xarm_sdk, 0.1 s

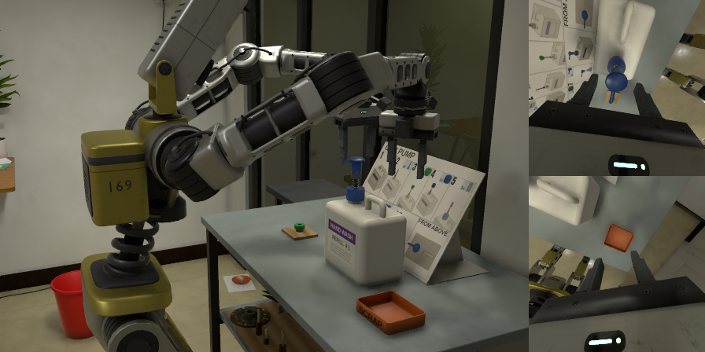R 493 -230 317, 0 0 -100, 63 -78 0, 48. L 528 23 300, 0 0 -100, -100 0 0, 64. Base. Camera -209 -1184 612, 36 90 -26, 93 -38 -1
right.set_servo_cartesian([492.7, -230.1, 316.6, -179.8, 0.0, 39.1])
right.set_gripper_position(373)
left.set_servo_cartesian([527.8, 23.0, 299.9, -180.0, 0.1, -89.8])
left.set_gripper_position(496)
base.move(0.0, 0.0, 0.0)

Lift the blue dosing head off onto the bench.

right.set_servo_cartesian([493.0, -230.0, 316.4, -179.8, 0.0, 39.1])
left.set_servo_cartesian([528.4, 24.0, 282.9, -180.0, 0.1, -89.7])
